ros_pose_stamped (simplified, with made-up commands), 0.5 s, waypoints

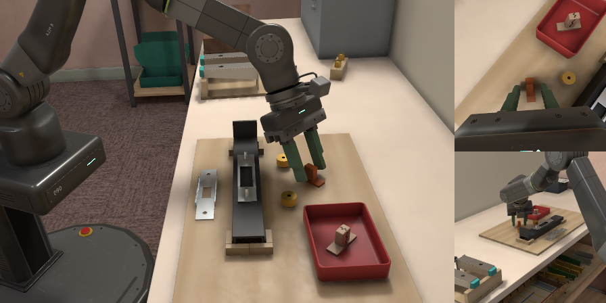R 761 -30 36, 38 -18 -91, -43 -90 0, 42. Camera 889 -666 482, -35 77 -53, 92 38 -6
pose: {position: {x: 0.7611, y: -0.0297, z: 0.0355}, orientation: {x: 0.952, y: -0.217, z: 0.211, w: 0.047}}
gripper: {position: 0.0419}

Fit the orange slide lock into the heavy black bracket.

pose: {position: {x: 0.7611, y: -0.0298, z: 0.0376}, orientation: {x: 0.951, y: -0.222, z: 0.211, w: 0.049}}
gripper: {position: 0.0089}
